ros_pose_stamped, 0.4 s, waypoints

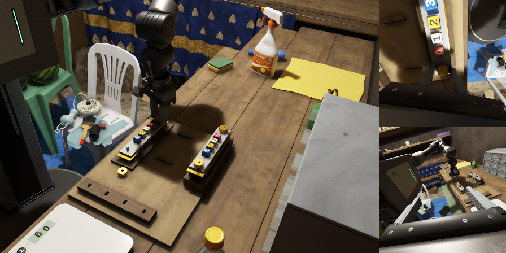R 364 -262 331, -4 98 -20, 100 3 -2, 110. L 453 293 59, 0 0 -100, -99 15 0, 38. Camera 1031 -273 655, -49 62 -61, 76 65 5
right_pose: {position: {x: 0.3641, y: -0.2621, z: 0.3315}, orientation: {x: -0.541, y: -0.553, z: -0.436, w: 0.460}}
right_gripper: {position: 0.1100}
left_pose: {position: {x: 0.4532, y: 0.2929, z: 0.0589}, orientation: {x: 0.653, y: -0.757, z: 0.000, w: 0.000}}
left_gripper: {position: 0.0376}

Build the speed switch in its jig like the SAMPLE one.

right_pose: {position: {x: 0.3641, y: -0.2620, z: 0.3316}, orientation: {x: -0.541, y: -0.553, z: -0.436, w: 0.460}}
left_pose: {position: {x: 0.4599, y: 0.2724, z: 0.0900}, orientation: {x: 0.654, y: -0.756, z: 0.000, w: 0.000}}
